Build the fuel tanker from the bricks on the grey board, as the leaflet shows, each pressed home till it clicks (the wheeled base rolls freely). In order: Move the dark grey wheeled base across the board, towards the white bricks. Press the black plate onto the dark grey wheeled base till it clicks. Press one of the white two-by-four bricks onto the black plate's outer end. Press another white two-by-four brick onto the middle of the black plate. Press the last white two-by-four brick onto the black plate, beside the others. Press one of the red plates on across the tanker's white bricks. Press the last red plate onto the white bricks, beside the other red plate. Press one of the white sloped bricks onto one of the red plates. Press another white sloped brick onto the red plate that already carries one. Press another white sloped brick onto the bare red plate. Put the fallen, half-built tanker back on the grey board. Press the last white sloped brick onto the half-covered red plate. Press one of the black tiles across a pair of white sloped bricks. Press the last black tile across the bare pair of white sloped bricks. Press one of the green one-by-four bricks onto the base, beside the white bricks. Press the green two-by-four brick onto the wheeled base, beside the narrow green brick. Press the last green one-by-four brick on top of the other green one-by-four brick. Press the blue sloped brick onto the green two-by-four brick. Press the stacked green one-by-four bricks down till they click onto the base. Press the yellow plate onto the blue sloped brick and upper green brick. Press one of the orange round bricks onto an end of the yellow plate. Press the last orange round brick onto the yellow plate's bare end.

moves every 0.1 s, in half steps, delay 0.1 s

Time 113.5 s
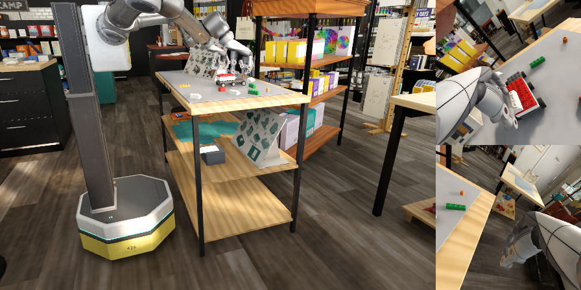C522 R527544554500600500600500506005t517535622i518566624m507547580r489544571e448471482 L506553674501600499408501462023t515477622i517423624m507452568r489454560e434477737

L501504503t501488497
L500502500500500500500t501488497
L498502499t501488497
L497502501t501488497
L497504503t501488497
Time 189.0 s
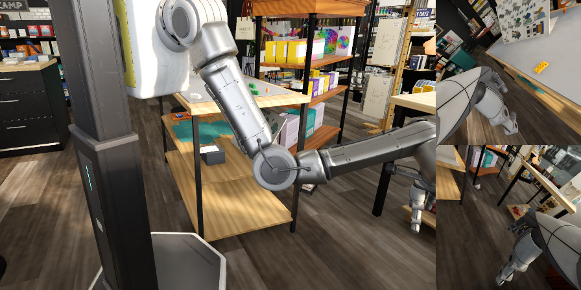C522 R629616404501600500562500579104t509490633i525610635m506613635r488613631e533576401 L415544639500600500502500400033t514483624i516416625m507453580r489456571e341462574

B525457563
B528453569
B530450574
B532448578
B533446580
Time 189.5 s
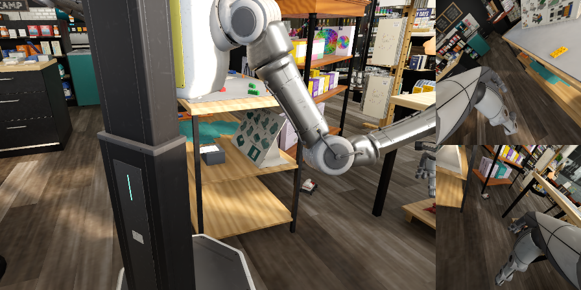C522 R667616449500600500538500592104t509490633i525610635m506613635r488613631e571576418 L399544619500600500528500404033t514483624i516416625m507453580r489456571e344462540

B533445580
B533446580
B532448578
B530450575
B528453570
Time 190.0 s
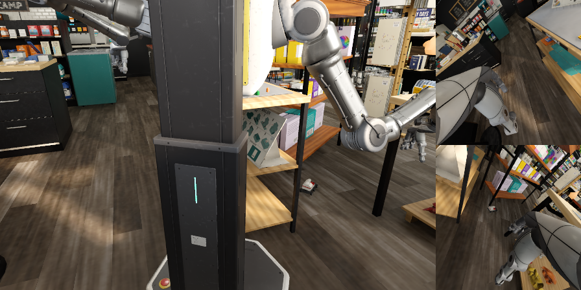C522 R694616509500600500509500600104t509490633i525610635m506613635r488613631e612576452 L388544593500600500555500417033t514483624i516416625m507453580r489456571e358462501

B526457564
B523461557
B519467548
B515473539
B511480529
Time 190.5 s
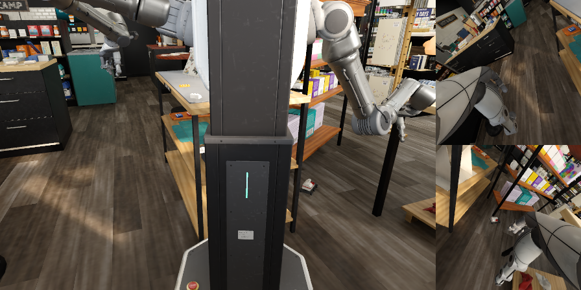C522 R702616553500600500489500599104t509490633i525610635m506613635r488613631e635576485 L385544574500600500571500429033t514483624i516416625m507453580r489456571e376462475

B506487519
hold
hold
hold
hold
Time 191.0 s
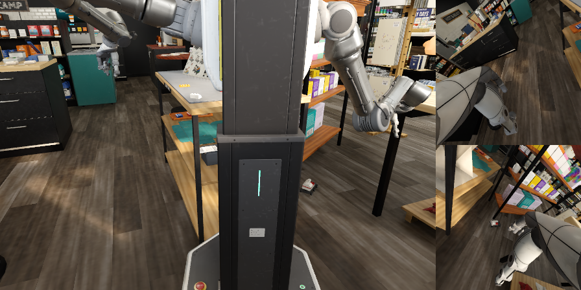C522 R702616566500600500483500599104t509490633i525610635m506613635r488613631e639576494 L384544567500600500575500434033t514483624i516416625m507453580r489456571e382462469

hold
hold
hold
hold
hold
B501494506
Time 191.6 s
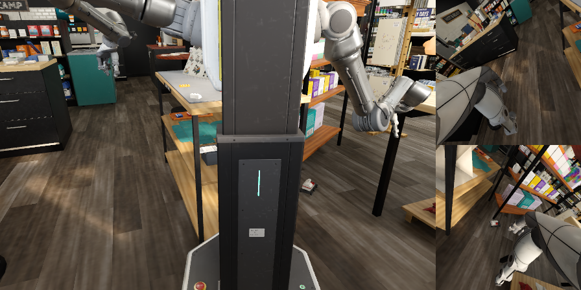C522 R702616566500600500483500599104t509490633i525610635m506613635r488613631e639576494 L384544568500600500575500434033t514483624i516416625m507453580r489456571e382462469

B502484517
B504471531
B506460543
B508450553
B509443560
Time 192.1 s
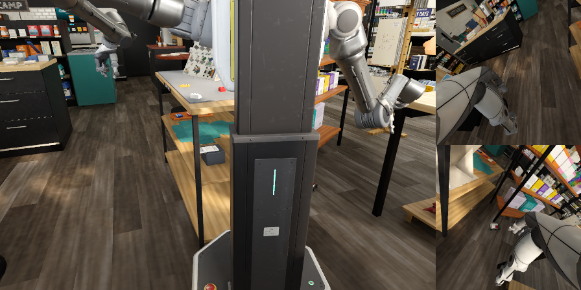C522 R704615582500600501475500597104t509490633i525610635m506613635r488613631e648576504 L387544556500600500580500440033t514483624i516416625m507453580r489456571e393462458

B510438565
B511437568
B511437568
B511440565
B510446558
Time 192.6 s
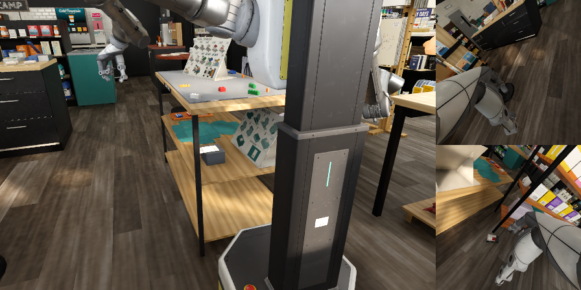C522 R704616622500600500455500589104t509490633i525610635m506613635r488613631e667576538 L400544529500600500591500459033t514483624i516416625m507453580r489456571e431462433

B508454549
B505464539
B503476527
B501488513
B500492507
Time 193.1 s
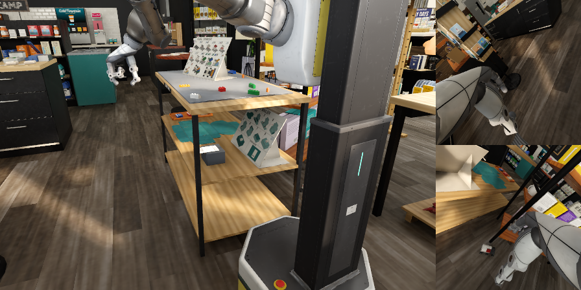C522 R696616658500600500439500579104t509490633i525610635m506613635r488613631e675576564 L417543509500600500597500477033t514483624i516416625m507453580r489456571e461462420

B498484511
B495470520
B493457529
B493447535
B493441539
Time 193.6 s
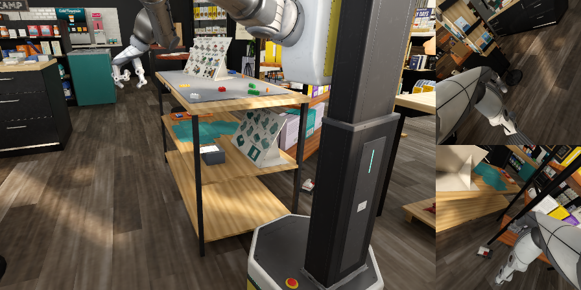C522 R696615668500600501434500575104t509490633i525610635m506613635r488613631e682576574 L426544501500600500599500483033t514483624i516416625m507453580r489456571e477462416

B492440540
B493444538
B494451534
B495461527
B496474518
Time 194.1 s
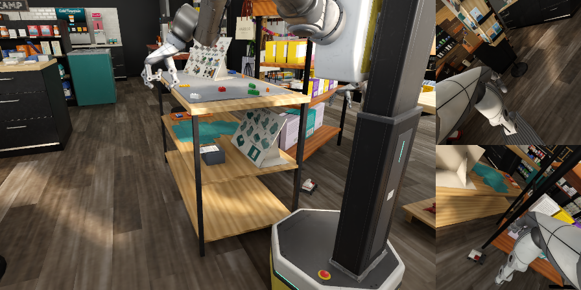C522 R699616693500600500424500565104t509490633i525610635m506613635r488613631e697576597 L455543490500600500600500497033t514483624i516416625m507453580r489456571e516462413

B498488508
hold
hold
hold
hold
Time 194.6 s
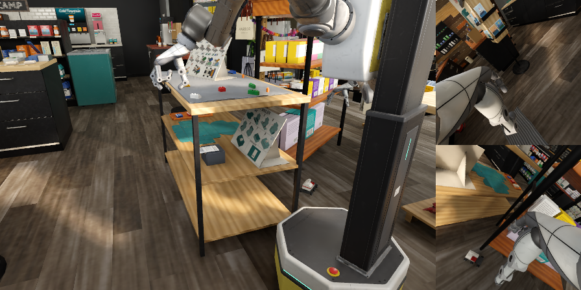C522 R698616698500600500422500562104t509490633i525610635m506613635r488613631e700576602 L461544487500600500600500501033t514483624i516416625m507453580r489456571e525462412

hold
hold
hold
hold
R501500498 L501500498
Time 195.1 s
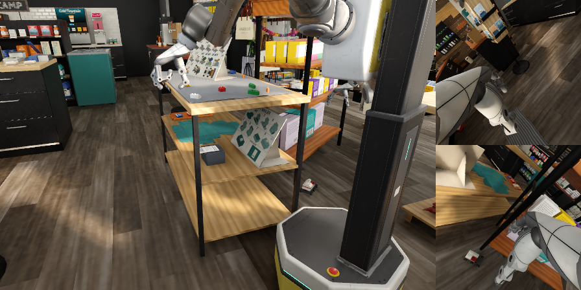C522 R699616698500600500422500562104t509490633i525610635m506613635r488613631e700576602 L461544487500600500600500501033t514483624i516416625m507453580r489456571e525462412

R501504498 L501504498
R501510498e500512500 L501510498e499512502
R500518500e499522502 L501516498e500522500
R500524500e499528502 L501524498e501530498
R501528498e500532500 L501530498e500532500
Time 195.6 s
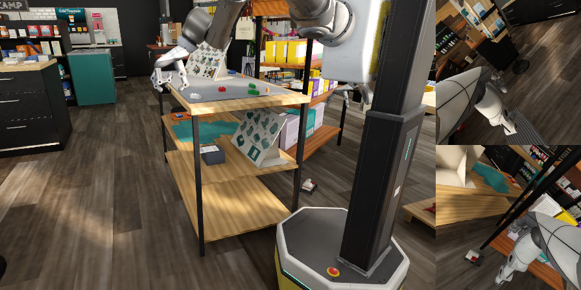C522 R699618698500600500422500562104t509490633i525610635m506613635r488613631e700578602 L461546487500600500600500501033t514483624i516416625m507453580r489456571e525464412

R501536498e500538500 L501536498e499538502
R501542498e500542500 L501540498e499542502
R501548498e500542500 L501546498e496544502
R501550498e500542500 L501550498e495542503
R500546500e499542502 L501546498e495540503
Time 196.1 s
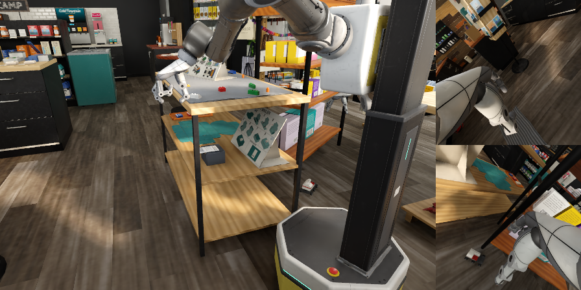C522 R699629698500600500422500562104t509490633i525610635m506613635r488613631e700588602 L461557487500600500600500501033t514483624i516416625m507453580r489456571e525474413

R500540500e499542502 L503540500e499542502
R501540498e499542502 L503540500e499542502
R501540498e500542500 L501540498e499542502
R500540500e500542500 L501540498e499542502
R500542500e500542500 L501540498e499542502
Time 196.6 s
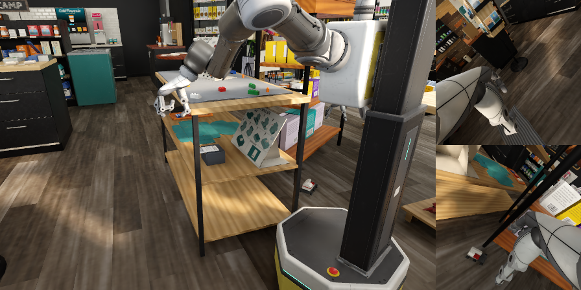C522 R699641698500600500422500562104t509490633i525610635m506613635r488613631e700600602 L461569487500600500600500501033t514483624i516416625m507453580r489456571e525485413

R501540498e500542500 L501540498e500542500
R501540498e500542500 L501540498e499544502
R501538498e499542502 L501540498e499544502
R501542498e499542502 L501542498e499542502
R500540500e499542502 L501540498e499542502
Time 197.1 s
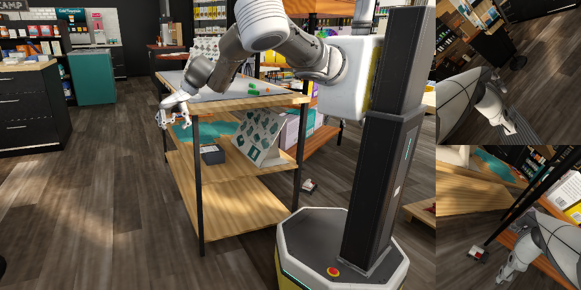C522 R699653698500600500422500562104t509490633i525610635m506613635r488613631e700611602 L461581487500600500600500501033t514483624i516416625m507453580r489456571e525497413

R500538500e502542501 L500538500e500542500
R500540500e502542501 L500540500e499544502
R501542498e500542500 L501542498e499544502
R501540498e499542502 L501540498e500542500
R501542498e499542502 L501542498e499542502
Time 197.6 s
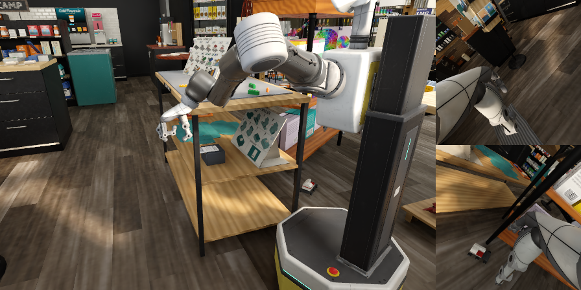C522 R699664698500600500422500562104t509490633i525610635m506613635r488613631e700623602 L461592487500600500600500501033t514483624i516416625m507453580r489456571e525508413

R500542500e500542500 L501542498e499542502
R500540500e500542500 L501538498e500542500
R501542498e500542500 L501540498e499542502
R501540498e500542500 L501540498e499542502
R500542500e499542502 L501542498e499542502
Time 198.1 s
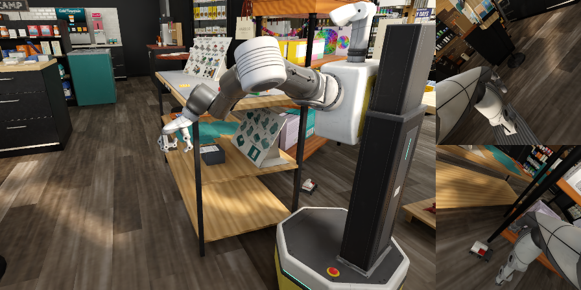C522 R699676698500600500422500562104t509490633i525610635m506613635r488613631e700634602 L461603487500600500600500501033t514483624i516416625m507453580r489456571e525520413

R502540501e499542502 L501540498e499542502
R501540498e500542500 L500542500e499544502
R501542498e500542500 L500542500e497544500
R500540500e500542500 L501538498e500542500
R500540500e500542500 L503540500e500542500
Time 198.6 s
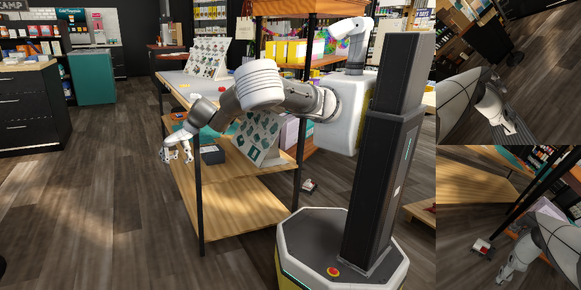C522 R699687698500600500422500562104t509490633i525610635m506613635r488613631e700645602 L461615487500600500600500501033t514483624i516416625m507453580r489456571e525531413

R501540498e500542500 L503542500e499542502
R501540498e500542500 L500540500e499542502
R500540500e499542502 L501538498e500542500
R500540500e499542502 L501540498e500542500
R500540500e500542500 L501542498e499542502
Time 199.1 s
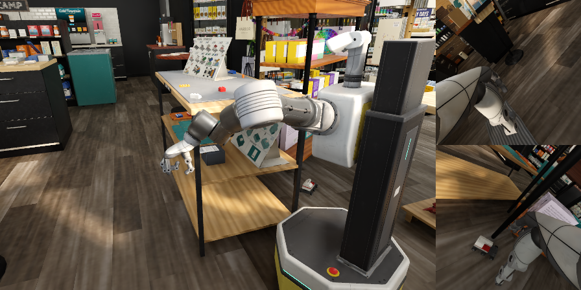C522 R699698698500600500422500562104t509490633i525610635m506613635r488613631e700657602 L461626487500600500600500501033t514483624i516416625m507453580r489456571e525543413

R500540500e500542500 L500540500e499544502
R501542498e500542500 L500540500e499544502
R501540498e500542500 L501540498e500542500
R500536500e500542500 L501538498e501542498
R500530500e500542503 L501530498e503542497
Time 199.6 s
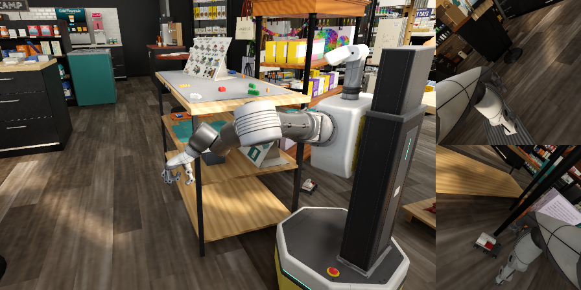C522 R699710698500600500422500562104t509490633i525610635m506613635r488613631e700668602 L461637487500600500600500501033t514483624i516416625m507453580r489456571e525554413

R500524500e502534501 L501522498e503534497
R501518498e502522501 L501516498e500522500
R501510498e500510500 L501512498e499512502
hold
hold
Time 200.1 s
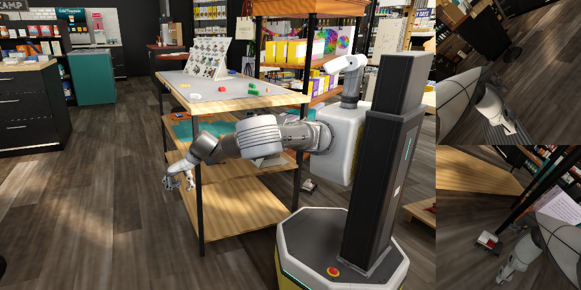C522 R699716698500600500422500562104t509490633i525610635m506613635r488613631e700676602 L461643487500600500600500501033t514483624i516416625m507453580r489456571e525562412

hold
hold
R500504500 L500502500
R500514500e499514502 L500512500e499514502
R500526500e499530502 L501526498e500528500
R500538500e500540500 L501538498e500540500
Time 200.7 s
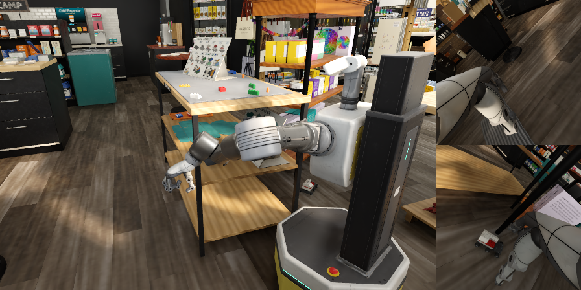C522 R699718698500600500422500562104t509490633i525610635m506613635r488613631e700677603 L461646487500600500600500501033t514483624i516416625m507453580r489456571e525563413

R500548500e500542500 L501548498e496542502
R501552498e498542499 L500552500e495542503
R501544498e500542500 L500546500e496540502
R500540500e500542500 L500540500e499542502
R500540500e500542500 L501538498e500542500
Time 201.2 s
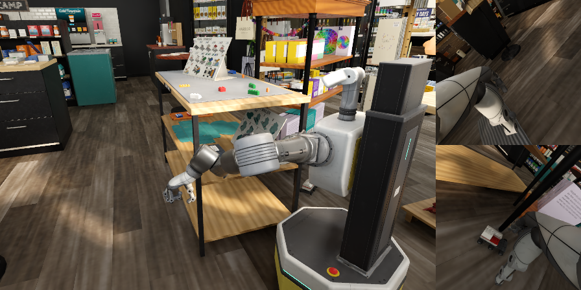C522 R699729698500600500422500562104t509490633i525610635m506613635r488613631e700688602 L461657487500600500600500501033t514483624i516416625m507453580r489456571e525574413

R500540500e500540500 L501538498e500542500
R500538500e500540500 L501538498e500540500
R500538500e500540500 L500540500e499540502
R500538500e500540500 L500540500e499540502
R501538498e500540500 L500538500e500540500
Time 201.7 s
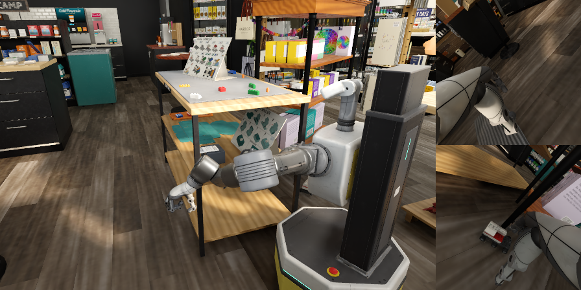C522 R699741698500600500422500562104t509490633i525610635m506613635r488613631e700699602 L461669487500600500600500501033t514483624i516416625m507453580r489456571e525585413

R501538498e500540500 L501538498e500540500
R500534500e499540502 L501532498e501540498
R500522500e500534503 L500520500e505536497
hold
L501500498
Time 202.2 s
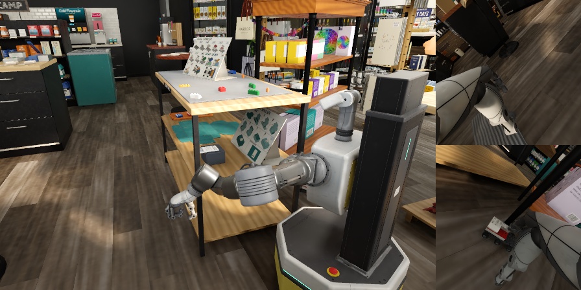C522 R699750698500600500422500562104t509490633i525610635m506613635r488613631e700709602 L461677487500600500600500501033t514483624i516416625m507453580r489456571e525595412

hold
hold
R500500500
R497500503t501504501i501500500m500497500r500497500
R489504507t501507501i500496500m500494500r500494500
R478508513500498500500i500493500m500490501r500491500
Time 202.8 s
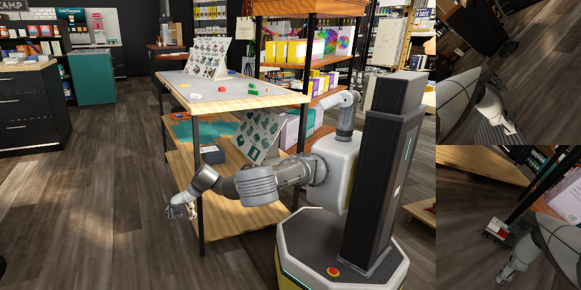C522 R698750698500600500422500562104t509491633i525610636m506612635r488613631e700710603 L461677487500600500600500501033t514483624i516416625m507453580r489456571e525596412

R469512521t501504500i500492499m500494500r500495500
R460516529500496500500t501503500m500495500r500495500
R447520534t501503500i500501499m500497500r500496500
R439524538500496500500t499500500i500501500m500499500
R437526541t500505500i500497500m500498500
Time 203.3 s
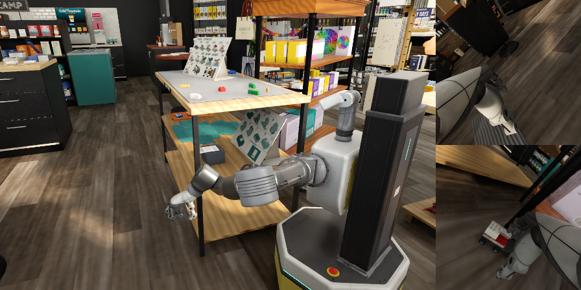C522 R689754705500600500420500560086t510499634i525601635m506602635r489603631e695708608 L461677487500600500600500501033t514483624i516416625m507453580r489456571e525596412

R441528539503498500500t500501500i500499500m500499500
R450528531503498500500t500502500i500499500
R462528523500496500500i500502500
R477526517i500501500
R487520510
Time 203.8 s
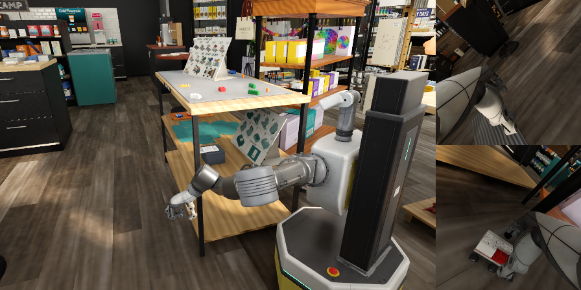C522 R675762714500600499419500558083t510501634i525600635m506601635r489601631e687704617 L461677487500600500600500501033t514483624i516416625m507453580r489456571e525596412

R495510503
hold
hold
R500508500503500503500
R500520500505500504500
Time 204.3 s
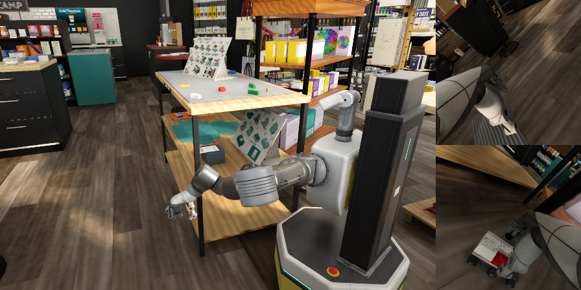C522 R673764715500600499418500558083t510501634i525601635m506601635r489601631e685703619 L461677487500600500600500501033t514483624i516416625m507453580r489456571e525596412

R501532498506500508500
R501536498509502511500
R500538497508502509500
R500536497
R500528500
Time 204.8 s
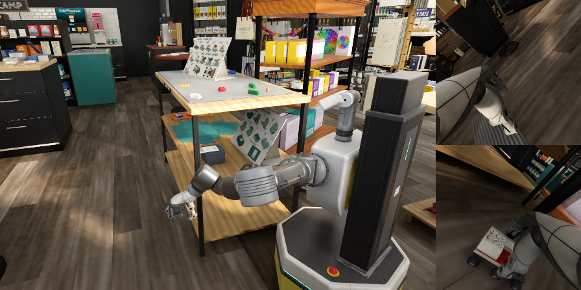C522 R673772715494600505419492558083t510501634i525601635m506601635r489601631e685704618 L461677487500600500600500501033t514483624i516416625m507453580r489456571e525596412

R500518500
R500508500
hold
hold
Ri500499500m500498500r500498500
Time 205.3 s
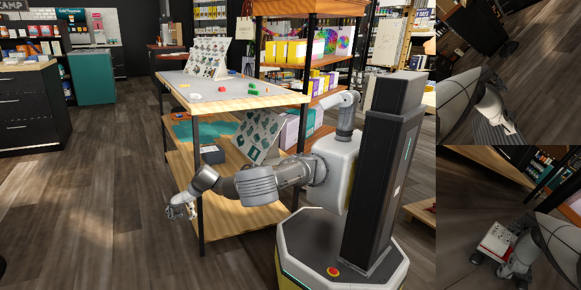C522 R673777715493600506419491558083t510501634i525601635m506601635r489601631e685703620 L461677487500600500600500501033t514483624i516416625m507453580r489456571e525596412

Rt501503500i500495500m500495500r500495500
Rt501507500i500492500m500492500r500492500
Rt502510500i500490500m500490500r500490500
Rt502510500i500489500m500489500r500489500
Rt502510500i500489500m500489500r500489500
Rt500501500i500499500m500500499r500496500
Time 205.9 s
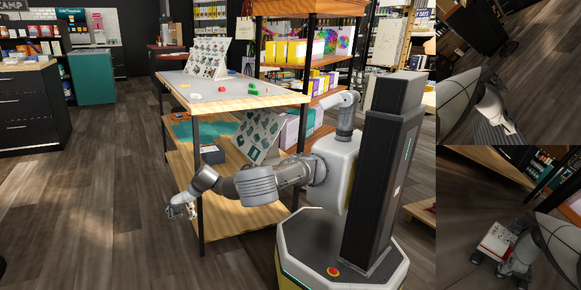C522 R673777715493600506419491558063t512510634i525590636m506589635r489590631e685703620 L461678487500600500600500501033t514483624i516416625m507453580r489456571e525596412

Rt500514499i499495499m500499499r500498500
Rt502528496i499489498m500496498r500497500
Rt502535494i499484498m500492499r500495499
Rt502533494
Rt503535492i499479497m500487498
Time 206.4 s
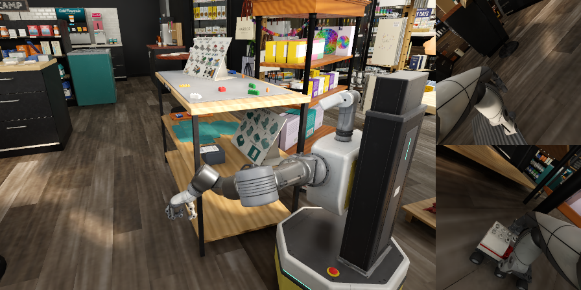C522 R673778715493600506419491558058t512513634i524587635m506588635r489587632e685703620 L461678487500600500600500501033t514483624i516416625m507453580r489456571e525596412

Rt503535492
Rt503535492
Rt503536492
Rt503536492
Rt502536492
Rt502536492
Rt502536492
R500500500t502536492
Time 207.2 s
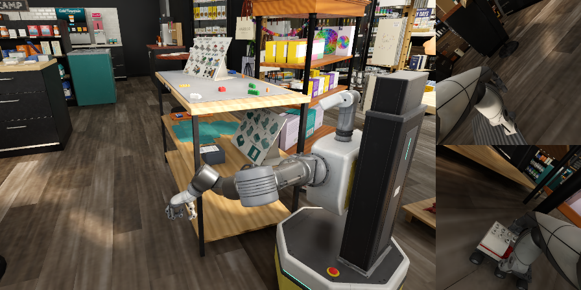C522 R673777715493600506419491558057t512513634i525586635m507587635r489587631e685703620 L461678487500600500600500501033t514483624i516416625m507453580r489456571e525596412

R500504500t502536492
R500508500498500499500t502536492
R498512499t502536492
R497518497497500497500t502536492
R497520497495500493500t502536492i499481497
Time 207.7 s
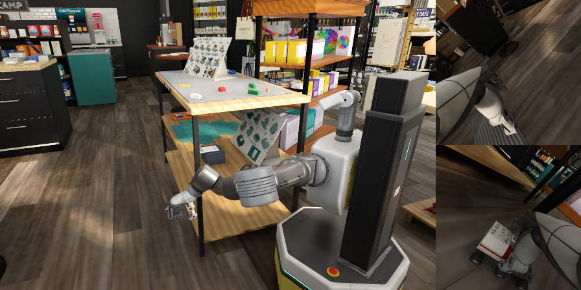C522 R673778716494600506419492558057t512513634i525586635m507586635r489587631e685702621 L461678487500600500600500501033t514483624i516416625m507453580r489456571e525596412

R497520497492500491500t502536492m500489498
R495522496492500491500t503537492
R495522496492500491500t503537492
Rt503537492
R498518493t503537492
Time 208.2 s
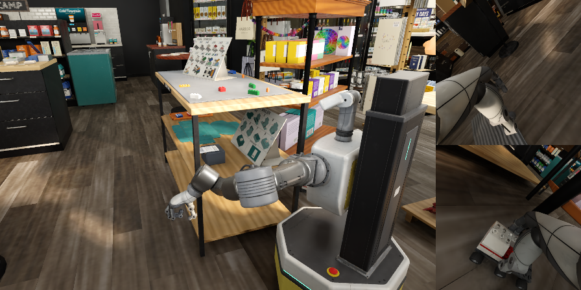C522 R673778716501600501419500559057t512512634i525585635m507586635r489586631e683701623 L461678487500600500600500501033t514483624i516416625m507453580r489456571e525596412

R498512493t503537492
R499506492499500502500t503537492 L502496501
R500502494500500503500t503537492e495504496
R501500496t503537492i498481497e494502500
R500500497t503536492e496500502
